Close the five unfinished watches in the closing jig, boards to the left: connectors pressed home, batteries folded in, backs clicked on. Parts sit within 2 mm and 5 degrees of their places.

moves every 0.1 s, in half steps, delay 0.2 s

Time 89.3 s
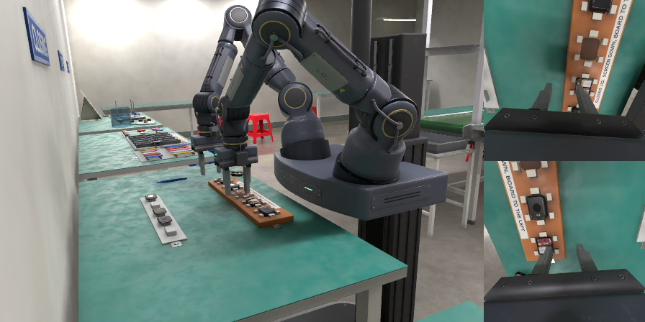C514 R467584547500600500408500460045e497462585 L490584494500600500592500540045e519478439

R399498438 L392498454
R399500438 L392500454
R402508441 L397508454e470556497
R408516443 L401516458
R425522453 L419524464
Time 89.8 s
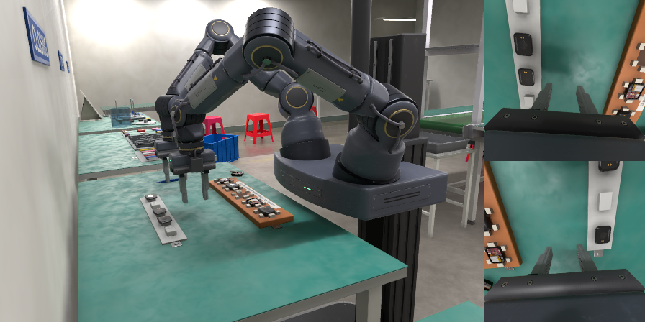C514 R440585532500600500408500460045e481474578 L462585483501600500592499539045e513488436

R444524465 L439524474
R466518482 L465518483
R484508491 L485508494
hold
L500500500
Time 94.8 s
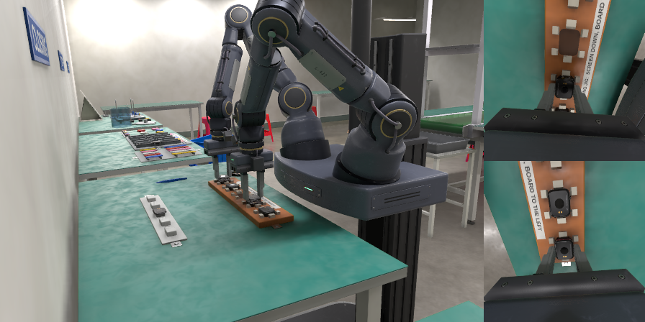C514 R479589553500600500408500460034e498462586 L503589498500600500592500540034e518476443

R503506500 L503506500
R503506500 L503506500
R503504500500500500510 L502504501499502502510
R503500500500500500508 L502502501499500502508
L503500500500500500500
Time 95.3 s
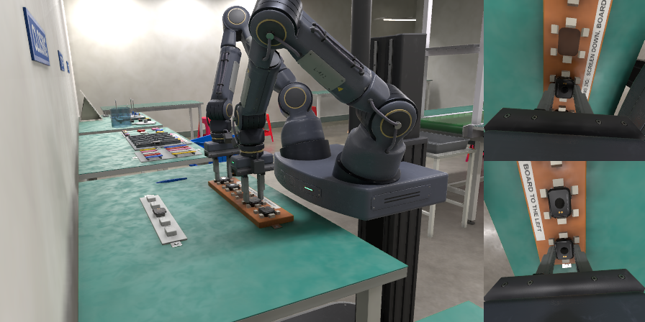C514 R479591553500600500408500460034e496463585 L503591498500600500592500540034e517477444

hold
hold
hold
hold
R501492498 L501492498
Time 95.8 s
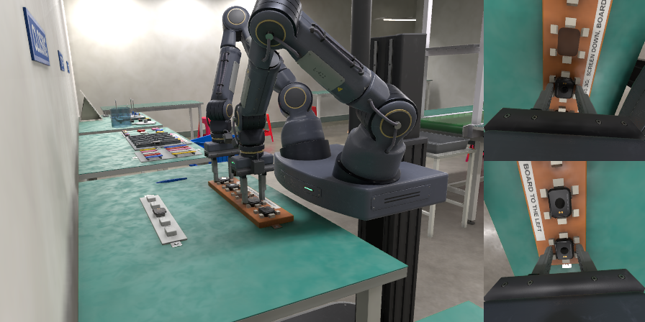C514 R479591554500600500408500460044e496463585 L503591498500600500592500540042e517477444

R501484498500500500470 L501486498500500500472
L503486500
R503494500
hold
L501500498
R503502500 L501504498
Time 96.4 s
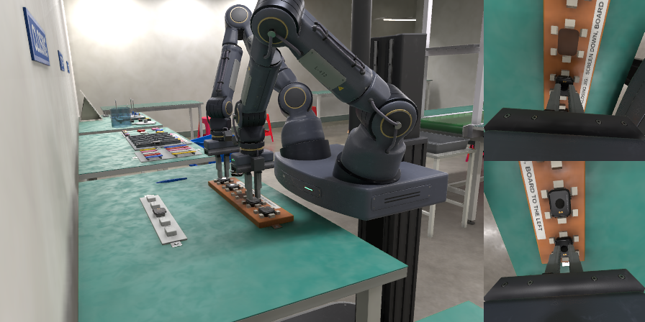C514 R479589553500600500408500460014e498462586 L504589498500600500592500540014e518476443

R502506501 L501508498
R502510501 L503510500
R501512498 L503510500
R501514498 L503514500
R501518498 L503518500
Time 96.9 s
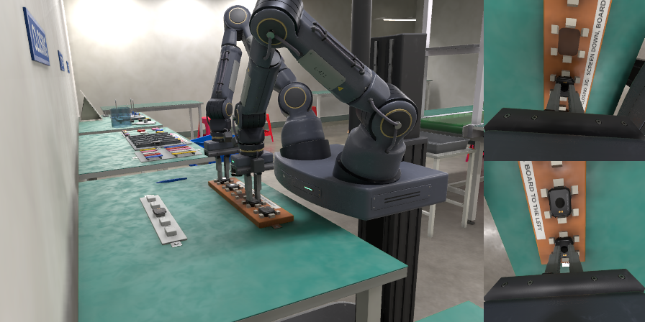C514 R479590554500600500408500460014e497462586 L503590498500600500592500540014e518477444

hold
hold
R503492500 L502492501
R503470500500504500535 L500470500500500500531
R505462506499514502500 L486462499
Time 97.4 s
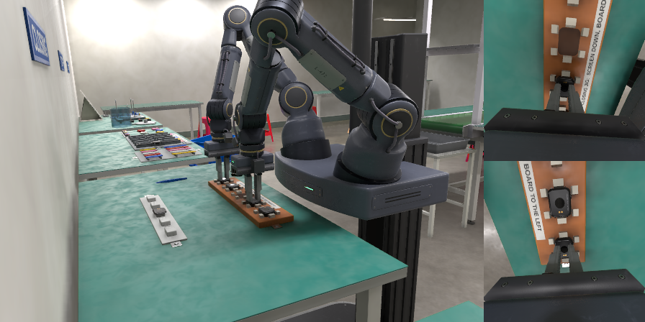C514 R479591554500600500408500460014e496463585 L503591498500600500592500540014e517477444

R510470513499526502500 L468468496
R512484524500544500500 L439484494
R513492532500560500500 L417494490e479532484
R515496539500572500500 L402500486
R517498540500578500500 L397500487
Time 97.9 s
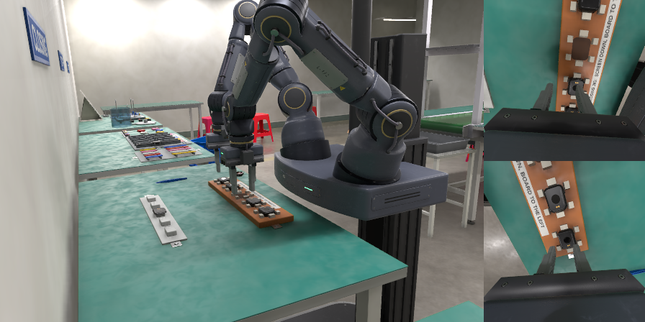C514 R481585557500600500401500483040e505458587 L494584497500600500592500540045e519476442

R517498540500580500500 L393498489
R517500540500580500500 L393498489
R519500542500580500500 L391500488
R519500542500578500500 L394502488
R519498542500580500500 L394508488
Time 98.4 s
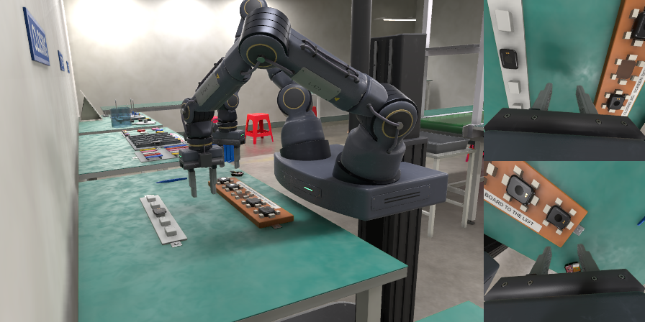C514 R484584568500600500414500550049e512455587 L467584494500600500592500540045e512487441

R519498542500580500500 L403516489e463566529
R519504542500580500500 L417524490
R517512540500578500500 L439524491
R517518540501576498500 L464516495
R518518539501572498500 L483508500
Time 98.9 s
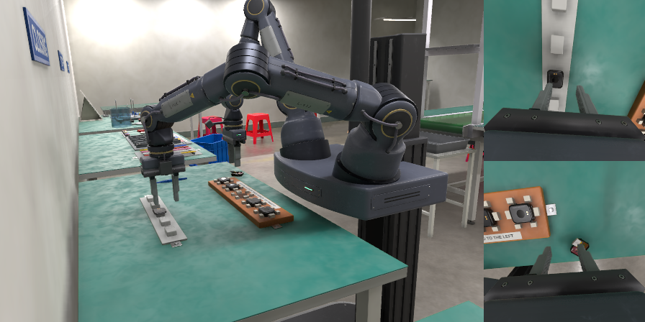C514 R488585578500600500462500592049e516453587 L443588492501600500592500540045e503502448

R516514532500562500500
R512512524500548500500
R506506515502528501500 L501498498
R505502506502514501500
hold
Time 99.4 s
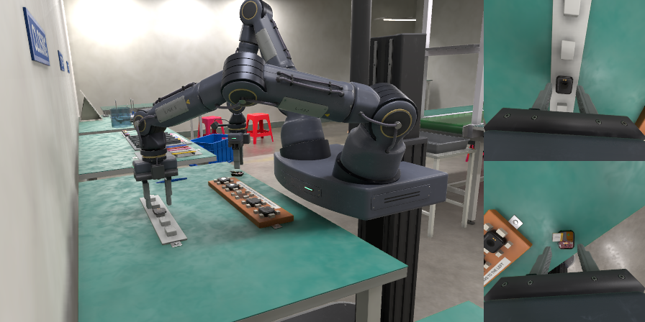C514 R492590587500600500522500597049e513455589 L438590491500600500592500540045e501506451

L503498500500502500500
hold
hold
R503510500 L503510500
R503522500 L503520500
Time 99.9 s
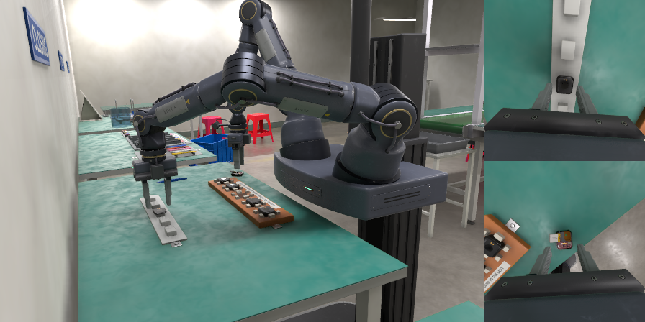C514 R492590588500600500526500597049e513455589 L438590491500600500592500539045e501506452

R501526498 L503522500
R501522498 L501512498502498501486
R503516500
R503510500500500500500 L503500500500500500500
R501504498 L503498500
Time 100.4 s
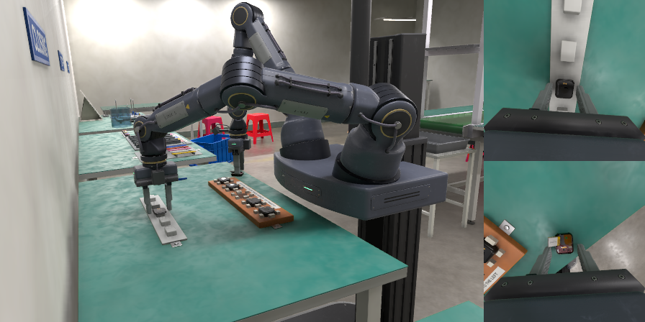C514 R492595588500600500525500597049e506458589 L438594491500600500592500540045e500508452

hold
hold
R503498500500500500482
L503498500500500500495
hold
hold
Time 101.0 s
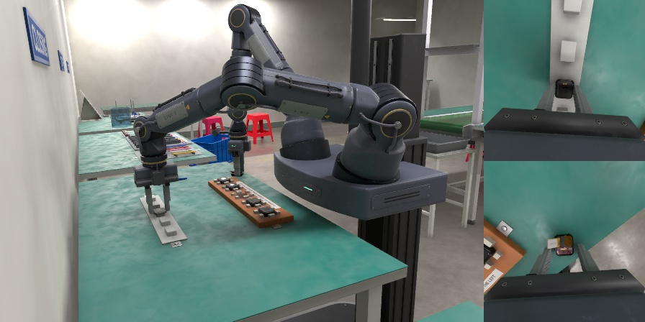C514 R492596588500600500525500597049e503460589 L438594492500600500592500540034e500508452

hold
hold
hold
R501498498500500500494
hold
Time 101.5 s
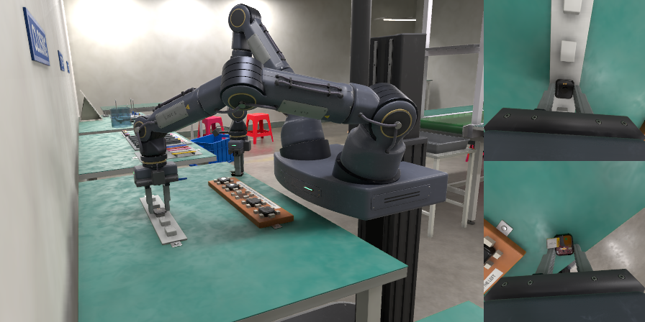C514 R492596588500600500525500597035e503460589 L438594492500600500592500540034e500508452

hold
R503500500
hold
R503496500
R503484500
R502470497
R505462484500506500500e550476497
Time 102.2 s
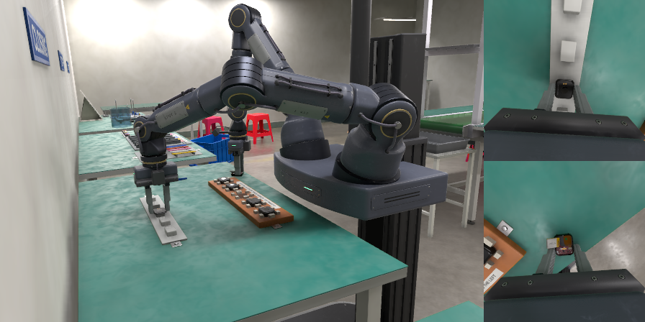C514 R492596587500600500525500597034e504460589 L438594492500600500592500540034e500508452

R505462464500512500500
R506462439500520500500
R506464419500528500500
R508476406500534500500
R508490396500536500500
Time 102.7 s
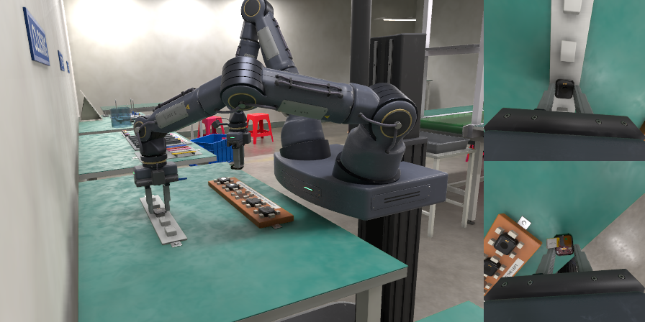C514 R493587579500600500535500594034e514454586 L438594492500600500592500540034e500508452

R509498392499538502500
R509500392499538502500
R511500393497540500500
R508500393498540499500
R508500393498538499500
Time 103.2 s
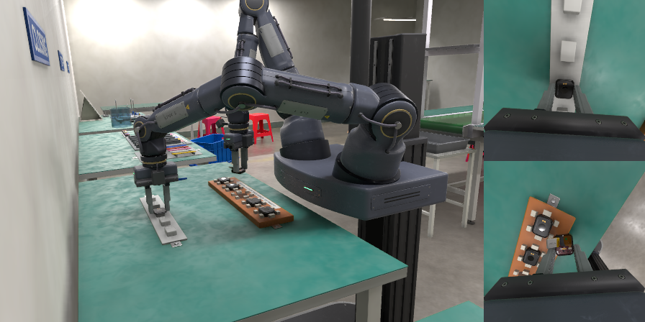C514 R494584553500600501563500578034e511452575 L438594492500600500592500540034e500508452

R509500392499538502500
R510502394499538502500e483508417
R507508398497536500500e484512418
R506516419498530499500e485516424
R505520436498522499500e489518429
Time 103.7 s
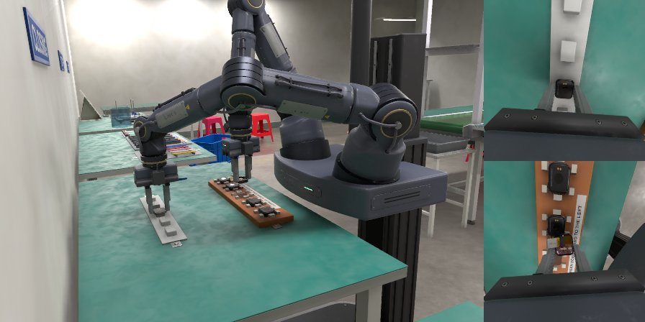C514 R496585528499600501583500555034e505453554 L438594492500600500592500540034e500508452

R505516464499514502500e493514457
R503508482e496508479
Re496504495
R501498498498500499500
hold
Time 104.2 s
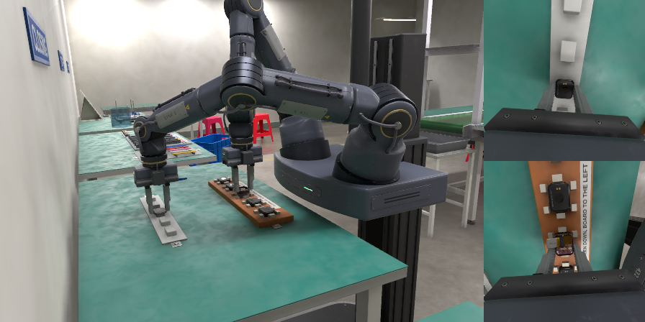C514 R496589515500600500592500540034e503456540 L438594492500600500592500540034e500508452

hold
R503506500502502501500
R503510500502504501500
R501512498500504500500
R500510500
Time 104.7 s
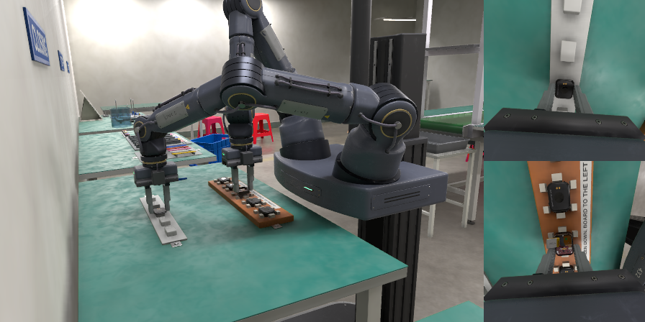C514 R496589514500600500592500539034e502456539 L438594492500600500592500540034e500508452

R502510501
R503506500500500500514
R503502500
hold
hold
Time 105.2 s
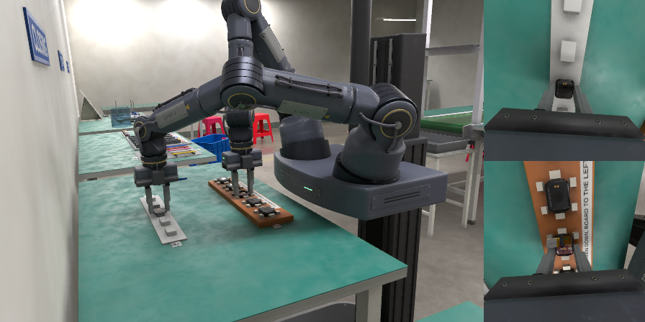C514 R496592514500600500593500538034e501458536 L438594492500600500592500540034e500508452

hold
hold
R500498500
R496490499500498500500
R491482498500496500500
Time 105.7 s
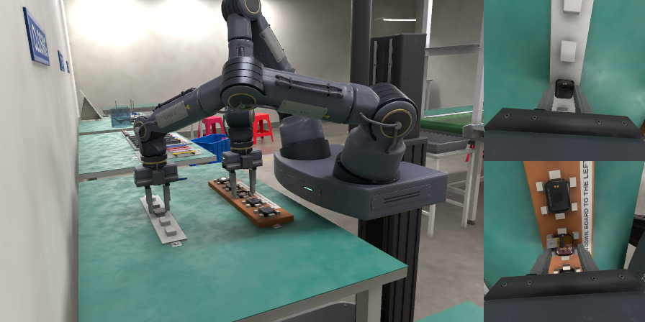C514 R496592514500600500593500538048e501458536 L438594492500600500592500540034e500508452

R481482498
R474490498
R481500496
R493508492
R502512494
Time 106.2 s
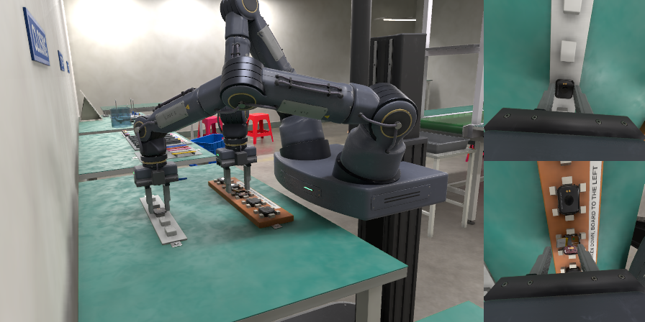C514 R492589514500600500592500540048e500457541 L438594492500600500592500540034e500508452

R502512494
R502510497
R501508498
R503508500
R502510501
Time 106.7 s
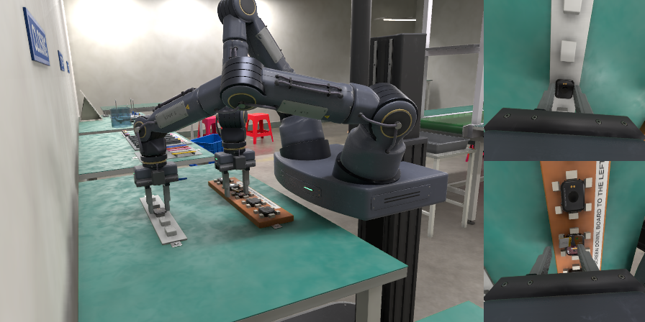C514 R491592513500600500592500540048e498459538 L438594492500600500592500540034e500508452

hold
hold
R502500507502500497500
R503492512503500492500
R506492522507500488500
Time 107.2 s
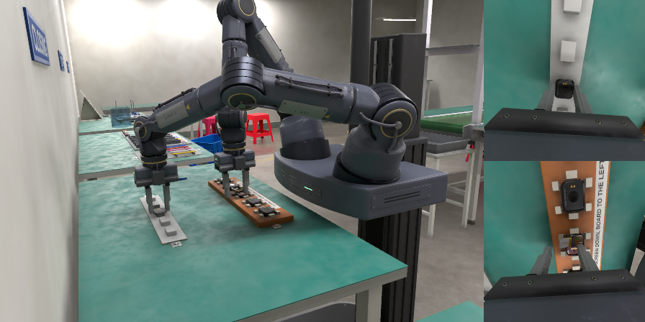C514 R491592513501600501592498540048e497459538 L438594492500600500592500540034e500508452

R508496523505500486500
R508496519504500491500
R509492512
R511488506
R509486504
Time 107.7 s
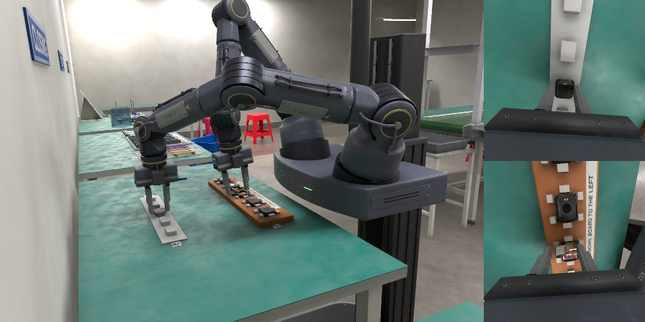C514 R492591517511599505591488539048e493461545 L438594492500600500592500540034e500508452

R512484504498500503500
R518486506495500506500
R524488508496500509500
R526492509496500512500
R527498508496500512500
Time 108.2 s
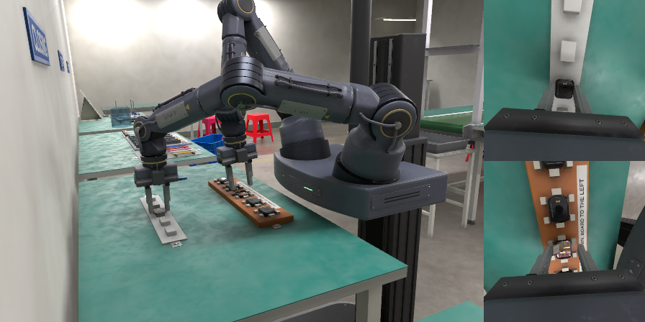C514 R495587519508600503592492539048e497457547 L438594492500600500592500540034e500508452

R527506508496500509500
R522514507498500506500
R515518504
R509516502
R504514501
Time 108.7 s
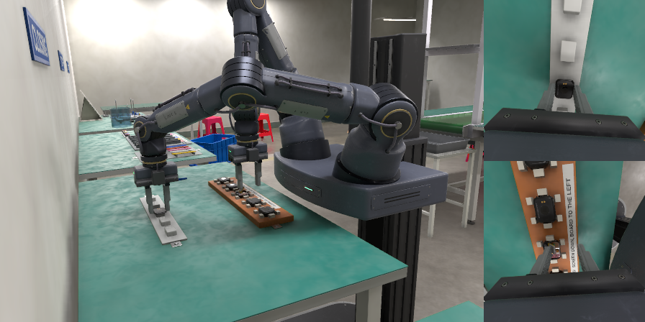C514 R501589521500600500592500540048e505454542 L438594492500600500592500540034e500508452

R504512501
R503508500
R503504500
hold
hold
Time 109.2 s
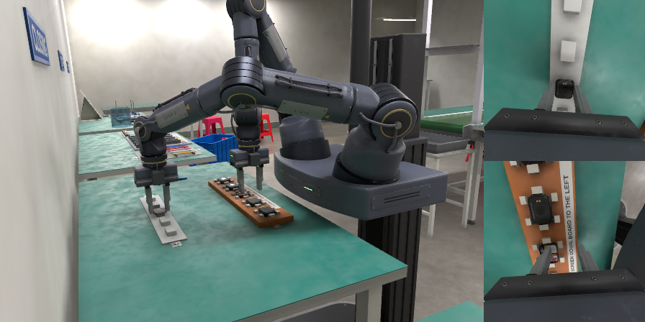C514 R502592521500600500592500539048e505456535 L438594492500600500592500540034e500508452

R502484501 L503484500
R500466503500500500540 L506468499
R495460516500500500540 L518458506
R489468532500500500540e501486581 L535462514
R479474554500500500540 L556470525
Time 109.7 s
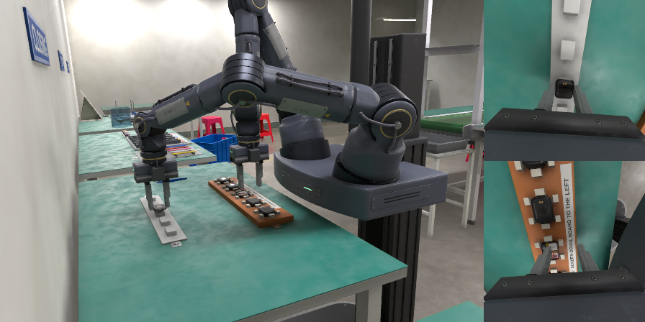C514 R501587521500600500592500539048e506454540 L438590491500600500592500540034e501507452

R469476574500500500540 L573476533
R465472586501500498532 L588486539e521456486
R460466593 L595494540e520462487
R458460596502500501500 L599498542
R459460597 L597498544
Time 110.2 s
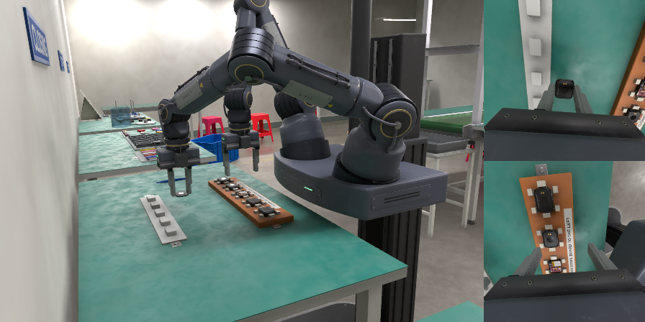C514 R494580538501600500592500540088e509451564 L455585499500600500592501540034e505495448

R460460595 L599500542
R458460596 L599500542
R460460593 L594504541
R461464588 L591510539e508482523
R468468576 L579518532
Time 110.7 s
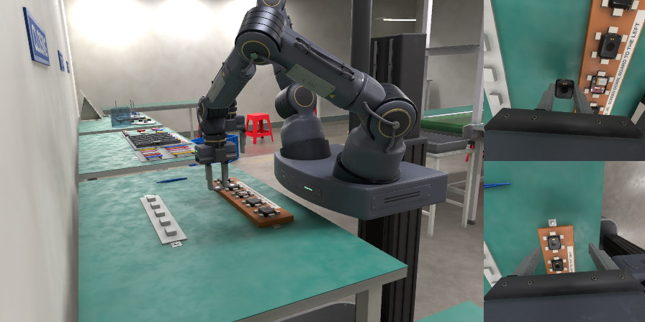C514 R483571563500600500592500539090e525449582 L480585510499600500592501540034e510485451

R476476555 L558520523
R487486530 L535516514
R495492514 L518508506
L507502500
R502498501
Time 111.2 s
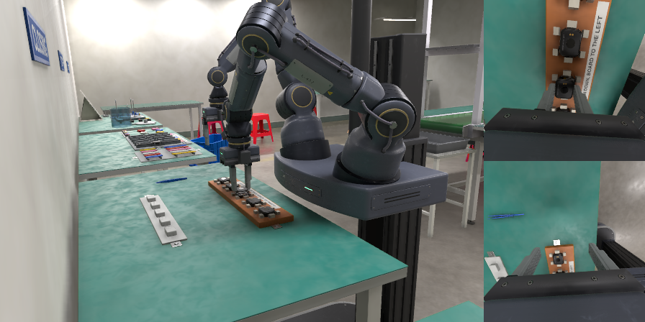C514 R477565578500600500592500540090e530449585 L495589516500600500592500540034e511482457

hold
hold
L503504500
L503506500
L503508500
L503506500
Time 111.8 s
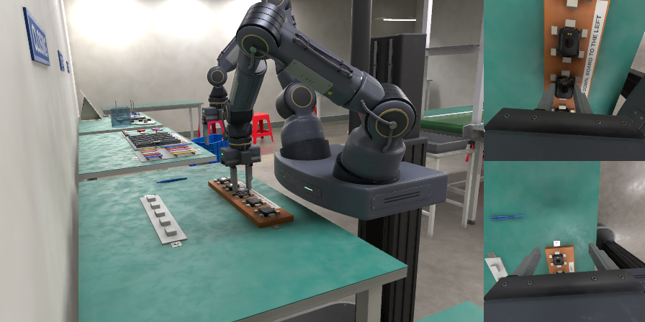C514 R477565579500600500592500540090e530449585 L495589516500600500592500540034e511482457

L503506500
L503504500500500500510
L501502498500498500508
hold
hold
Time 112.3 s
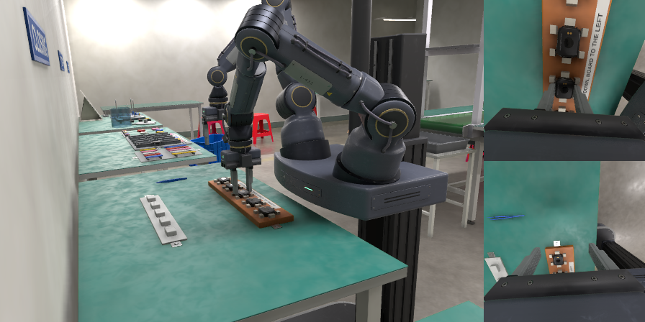C514 R477565579500600500592500540090e530449585 L495591517500600500592500540034e510483458

L503496500
L503490500
L503484500
hold
L502494497
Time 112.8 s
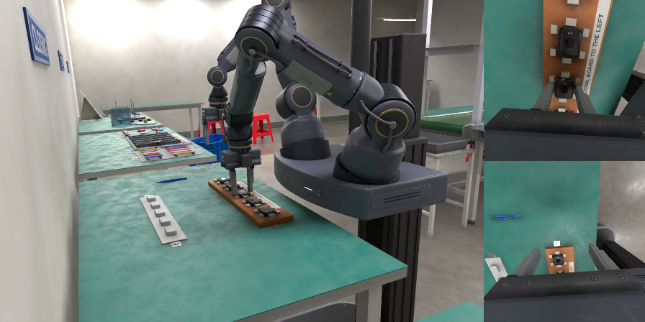C514 R477565579500600500592500540090e530449585 L495591517500600500591500540042e511483458

hold
L503498500500502500472
hold
hold
hold
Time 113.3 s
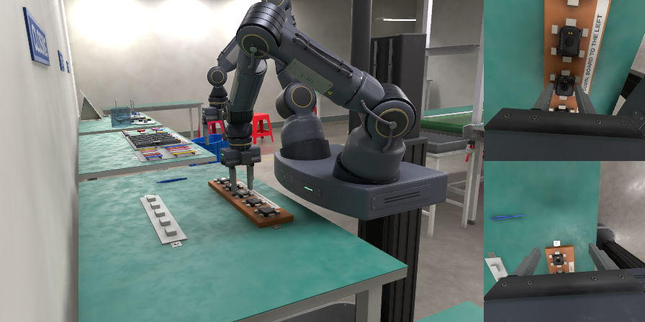C514 R477565578500600500592500540090e530449585 L495589516500600500592500540042e511482457

hold
hold
L501502498
L501506498
L501510498
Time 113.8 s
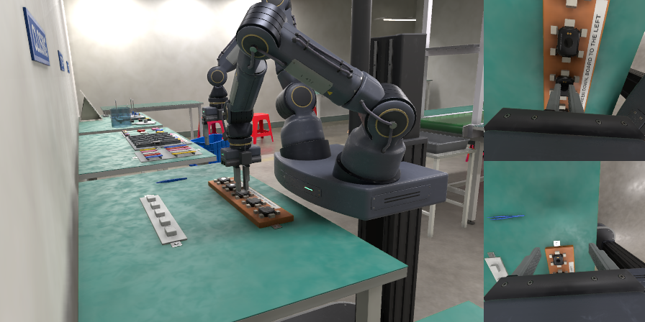C514 R477565579500600500592500540090e530449585 L496589517500600500592500540014e511482457

L503510500
L503514500
L503518500
L503518500
hold
